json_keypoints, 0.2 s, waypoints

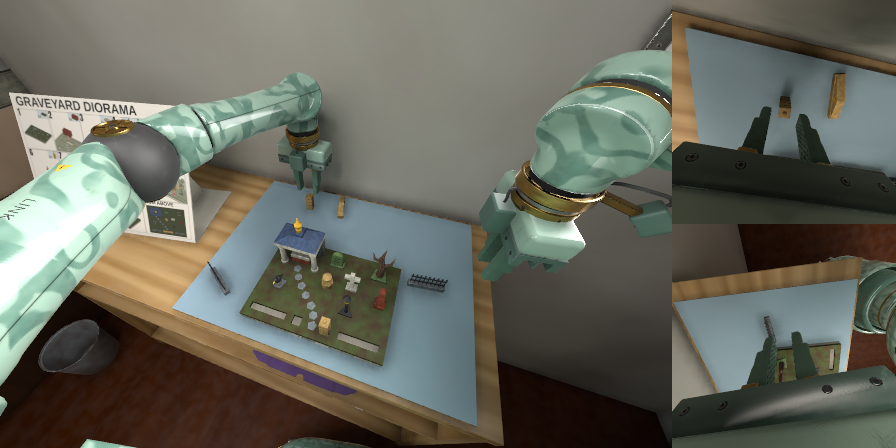R 403 -184 981, 0 0 -100, -100 10 0, 21. L 656 137 882, 0 0 -100, -23 -97 0, 33. Base. Camera 183 10 1282, 66 8 -74, 12 -99 0
{"right": {"points": [402.5, -184.0, 1100.5, 422.8, -185.8, 980.5, 382.3, -181.9, 980.5]}, "left": {"points": [655.6, 136.6, 1002.2, 649.7, 111.3, 882.1, 661.7, 162.7, 882.3]}, "base": [0.0, 0.0, 0.000]}

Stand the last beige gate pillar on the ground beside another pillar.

{"right": {"points": [402.4, -184.0, 1100.5, 422.7, -185.8, 980.5, 382.2, -181.9, 980.5]}, "left": {"points": [654.3, 136.3, 994.8, 650.5, 110.6, 874.8, 658.1, 162.8, 874.9]}}
